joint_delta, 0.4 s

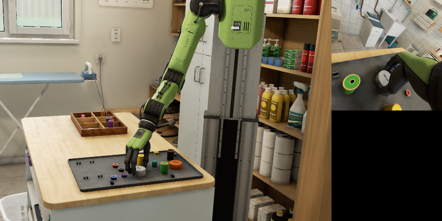R joints 8 17 74 -47 27, 528 -332 28, 3 -1 -100, 91 -42 3, 62, tips 14 9 125, 23 85 125, 6 85 125, -10 40 65. Torso joints 927. Base. Camera 1861 -76 574, -96 -12 -24, -14 99 5

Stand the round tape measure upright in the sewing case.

R498501502500500493t501504500i500495500m500496500r500500500
